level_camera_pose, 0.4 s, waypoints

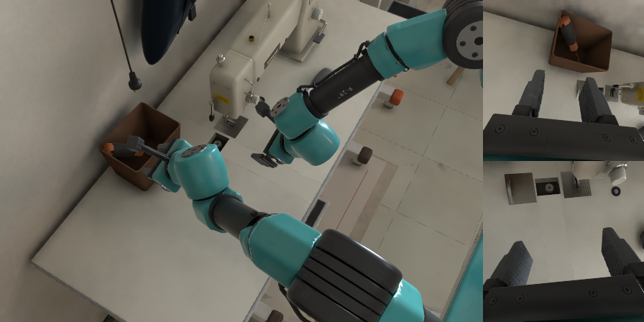R 59 1064 705, -45 74 50, 50 -25 83, 94. L -181 953 578, -54 68 50, 52 -19 83, 48. Camera 1203, -1 85 52, 100 1 0
R515766426455574550550475583094 L455738395446568550552481583048

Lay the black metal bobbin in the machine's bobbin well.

R516765426456575550551475582094
